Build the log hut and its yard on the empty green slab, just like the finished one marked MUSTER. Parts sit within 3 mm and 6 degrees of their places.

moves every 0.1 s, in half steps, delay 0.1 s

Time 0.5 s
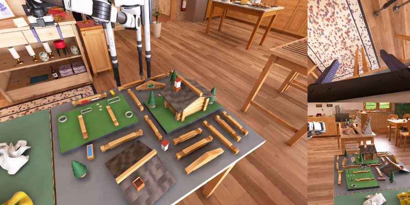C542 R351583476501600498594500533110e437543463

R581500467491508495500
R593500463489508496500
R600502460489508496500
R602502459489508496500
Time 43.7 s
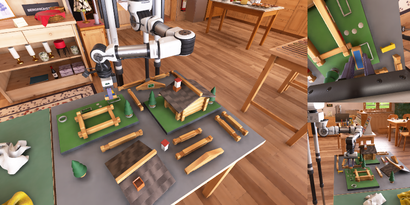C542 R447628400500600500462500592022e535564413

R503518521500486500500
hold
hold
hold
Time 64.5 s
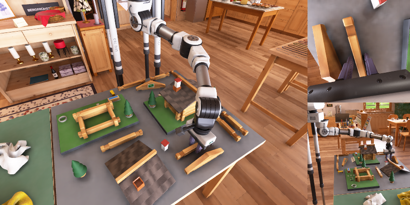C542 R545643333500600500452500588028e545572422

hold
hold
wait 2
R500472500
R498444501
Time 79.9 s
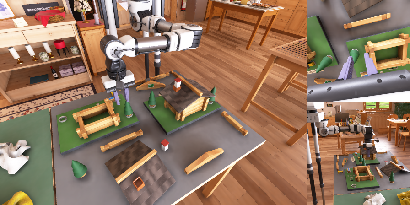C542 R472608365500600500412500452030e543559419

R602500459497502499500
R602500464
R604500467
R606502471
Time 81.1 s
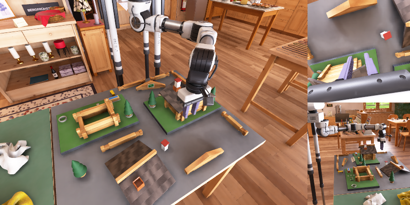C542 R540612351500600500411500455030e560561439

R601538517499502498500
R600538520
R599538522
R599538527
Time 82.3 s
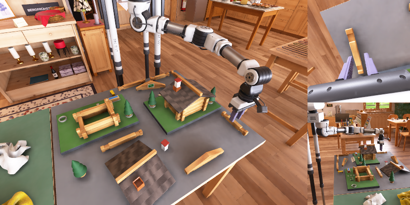C542 R598634366499600500409499458030e566570450

R500500500
hold
R500502500
R500518500
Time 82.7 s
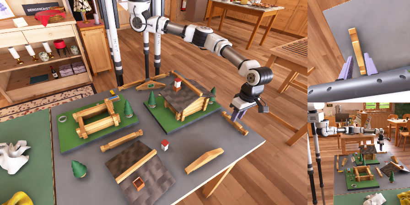C542 R599635366500600500409500458030e566570450

R500534500
R500538500
R500532500
R500516500
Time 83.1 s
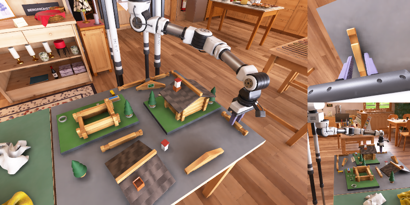C542 R599641366500600500409500458030e565573449

hold
hold
R500500500500500500470
hold
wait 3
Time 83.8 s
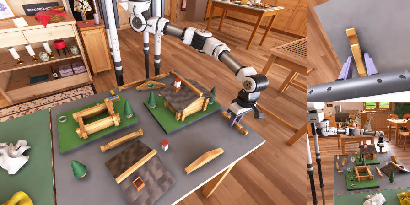C542 R599643366500600500409500458029e565574449

hold
hold
hold
R500462500
R500422500
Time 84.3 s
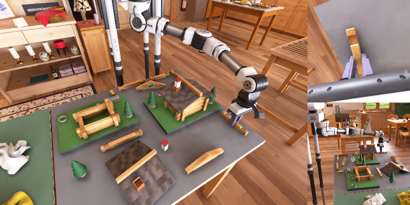C542 R599642366500600500409500458017e565574449

R500404500
R500408500
R499410498
R500408500
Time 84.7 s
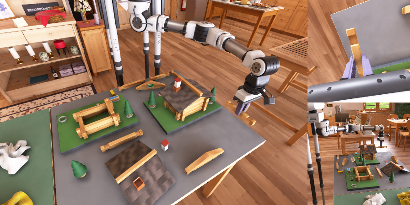C542 R599622366500600500409500458017e566564450

R500408500
R500414500e497462493
R500448500e498480490
R500484500
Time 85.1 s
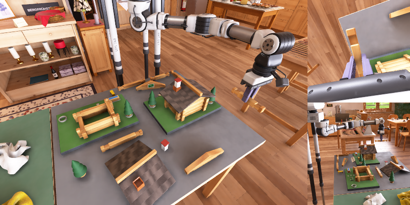C542 R599603366500600500409500458017e566555450

hold
hold
B499499500
B493495500
B483488500
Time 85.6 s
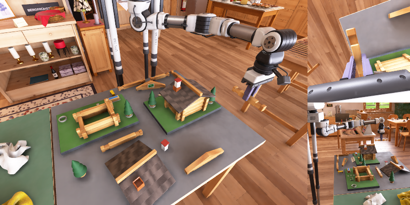C542 R599603366500600500409500458017e566554450

B471480500
B461472499
B454467499
B452466500
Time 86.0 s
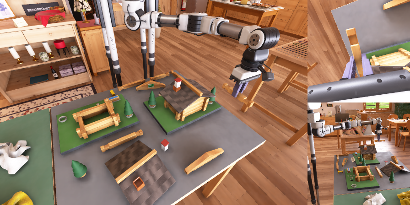C542 R587603374500600500409500458017e554554457

B453467500
B458470499
B465475499
B475482500
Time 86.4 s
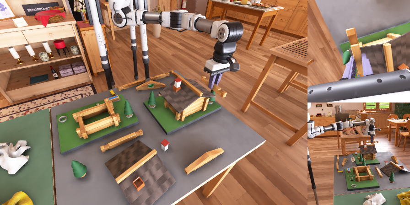C542 R566602388500600500409500458017e534554471

B488491500
hold
hold
hold
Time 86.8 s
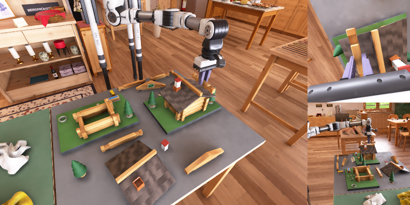C542 R559602392500600500409500459017e527554476

hold
hold
hold
hold
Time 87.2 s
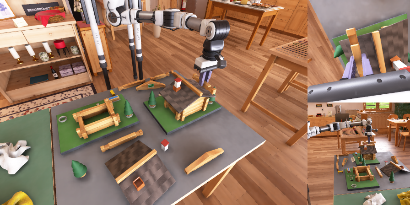C542 R559603392500600500409500459017e527554476

hold
R498496501
R490484498
R477468493
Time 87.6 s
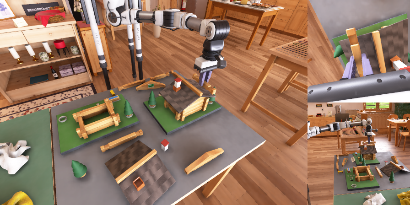C542 R559602392500600500409500459017e527554476

R457454489
R440450486500498500500
R426456484
R412466481501498502500
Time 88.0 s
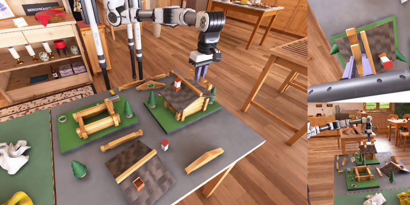C542 R551594390500600500409500458017e527550476

R403480477
R400492476
R399502477500498500500
R399508477
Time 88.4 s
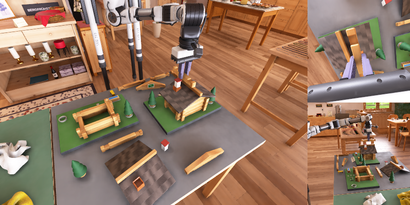C542 R531589385500600500410500457017e525548473

R399516477501498502500
R400524476
R401528478
R401528478498498501500e480518467
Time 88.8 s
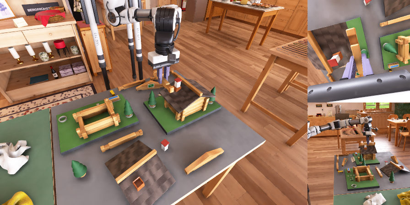C542 R509592380500600500410500456017e522549468

R401528478e477518464
R403528477500498500500e472520458
R403528477e467516453
R401530478
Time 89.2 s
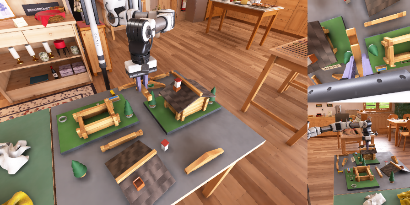C542 R488598375500600500411500454017e517553459

R402530479500498500500
R404532478
R405532476498498501500
R404534478
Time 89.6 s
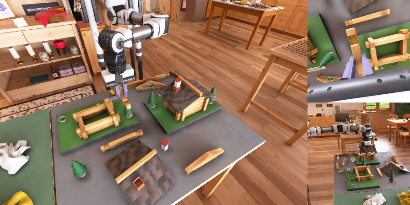C542 R467605370501600500412501453017e508555449

R404534478
R404536478501498502500
R406536478
R408536477498498501500
